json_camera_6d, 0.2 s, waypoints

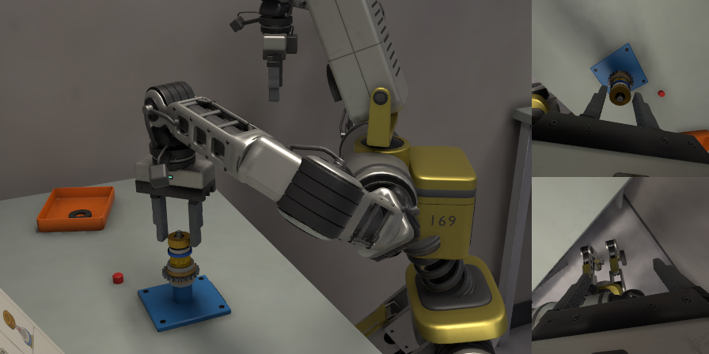R 22 -191 1472, 1 93 38, 8 -38 92, 110. L -134 90 1062, 1 93 38, -94 -12 32, 46. Base. Camera 607, -1 -93 -38
{"right": {"position": [0.022, -0.191, 1.472], "rotation": [-0.997, -0.023, 0.075, 0.078, -0.376, 0.923], "gripper": 0.110}, "left": {"position": [-0.134, 0.090, 1.062], "rotation": [-0.339, 0.356, -0.871, -0.941, -0.120, 0.318], "gripper": 0.046}, "base": [0.000, 0.000, 0.000]}

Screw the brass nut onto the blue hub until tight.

{"right": {"position": [0.022, -0.191, 1.472], "rotation": [-0.997, -0.023, 0.075, 0.078, -0.376, 0.923], "gripper": 0.110}, "left": {"position": [-0.134, 0.090, 1.062], "rotation": [0.148, 0.370, -0.917, -0.989, 0.063, -0.134], "gripper": 0.046}, "base": [0.000, 0.000, 0.000]}
